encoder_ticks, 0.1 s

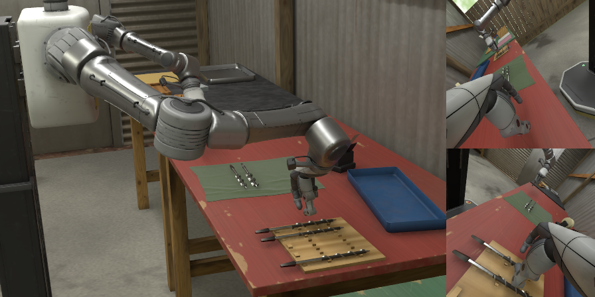R joints 37 67 -43 90 110 -71 -74, 573 -400 53, 0 -1 -100, -1 100 -1, 14, tips 16 29 122, 18 72 124, 7 47 80, -11 43 71. L joints 34 80 -54 129 94 -45 -39, 453 278 78, 0 0 -100, -11 99 0, 26, tips 14 -22 134, 17 -80 135, 7 -47 80, -10 -43 72. Torso joints 751. Base. Camera 49 -1749 680, 23 92 -31, 97 -25 -4
2469,2816,1563,3067,3296,1238,1209,14,16,29,122,18,72,124,7,47,80,-11,43,71,2433,2962,1432,3512,3122,1533,1607,26,14,-22,134,17,-80,135,7,-47,80,-10,-43,72,751,0,0,2048

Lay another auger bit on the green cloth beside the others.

2465,2808,1560,3062,3290,1242,1205,14,16,29,122,17,71,124,7,47,79,-11,43,71,2433,2961,1432,3512,3122,1533,1607,26,14,-22,134,17,-80,135,6,-48,80,-10,-43,72,751,0,0,2048
